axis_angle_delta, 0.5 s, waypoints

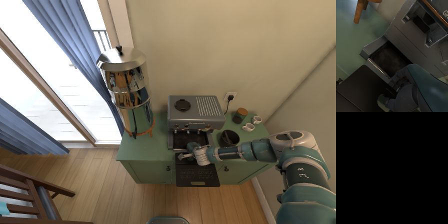R 476 -144 833, -4 -1 -100, 99 11 -4, 21, tips 16 27 124, 20 64 125, 4 63 125, -12 61 121, -27 61 109. Base. Head 0 47. Camera 132 -4 1606, 68 0 -73, 0 -100 0

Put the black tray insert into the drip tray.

position: 7.7 -0.1 -0.9; rotation: -0.10 -0.92 0.37 0.4; gripper: 0.8; thumb: 0.1 2.6 -0.9; index: 0.1 -1.4 -0.5; middle: 0.0 -0.5 -0.1; ring: 0.0 -0.3 -0.1; little: 0.0 0.0 0.0
base: 0.0 0.0 0.0
